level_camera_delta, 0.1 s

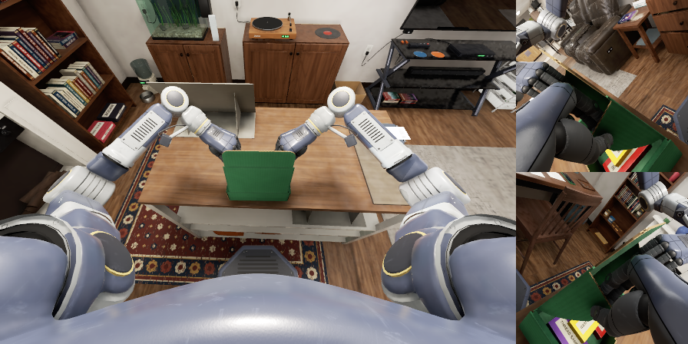R 91 482 318, -20 97 -11, -88 -22 -41, 0, tips 15 40 123, 22 52 125, 4 52 124, -13 49 122, -27 51 109. L -91 482 319, 19 98 -10, -89 22 41, 0, tips 15 -40 123, 22 -53 125, 5 -52 124, -12 -48 122, -28 -51 109. Base. Head 0 60. Camera 1483, 0 86 51, 100 0 0

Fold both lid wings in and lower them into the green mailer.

R504510511491509505500t503524489i498487494m501492495r500500500l500500500 L500510511491493494500t502478490i497514493m500509495r500500500l500500500 B500500500 E501500
